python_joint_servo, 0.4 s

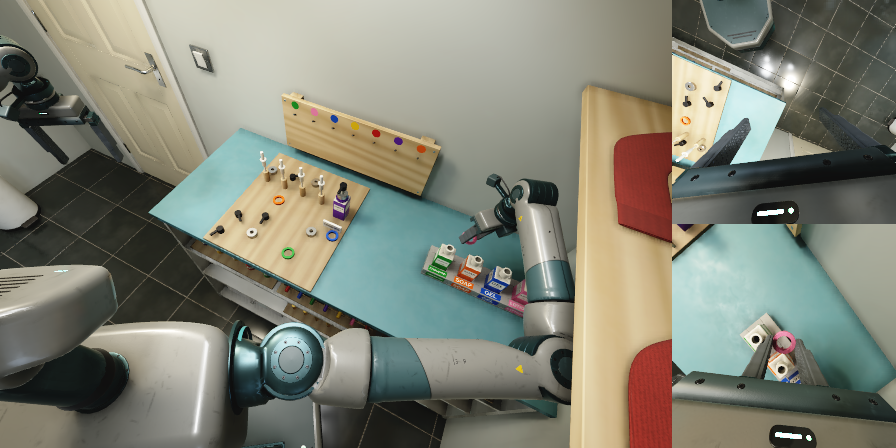R joints 101 102 -89 91 -88 89 -21, 393 -754 161, 22 4 -98, 18 -98 0, 41. L joints 117 42 -102 86 -70 98 -136, 640 288 307, 0 0 -100, 0 100 0, 128. Torso joints 705. Base. Camera -26 -279 894, 56 -9 -82, -11 -99 4
right.servo_j([1.764, 1.775, -1.562, 1.581, -1.528, 1.560, -0.373])
right.gripper.move(0.041)
left.servo_j([2.047, 0.725, -1.777, 1.509, -1.225, 1.705, -2.369])
left.gripper.move(0.128)
torso.move(0.705)
base.move(0.000, 0.000, 0.000)

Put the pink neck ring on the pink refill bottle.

right.servo_j([1.777, 1.943, -1.457, 1.494, -1.660, 1.581, -0.035])
right.gripper.move(0.031)
left.servo_j([2.045, 0.725, -1.778, 1.509, -1.227, 1.704, -2.370])
torso.move(0.706)
